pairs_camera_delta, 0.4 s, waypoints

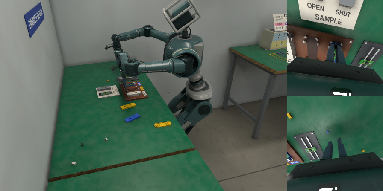R -213 -275 1820, 2 86 51, -25 -49 84, 17. L -141 -93 1609, 1 86 50, -26 -48 84, 8. Base. Camera 1560, -2 -86 -50

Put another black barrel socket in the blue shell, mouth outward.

R: position x=+0 y=+0 z=+0 | L: position x=+0 y=+4 z=+3 grip=-8 | base forward=+0 left=+0 turn_left=+0.0
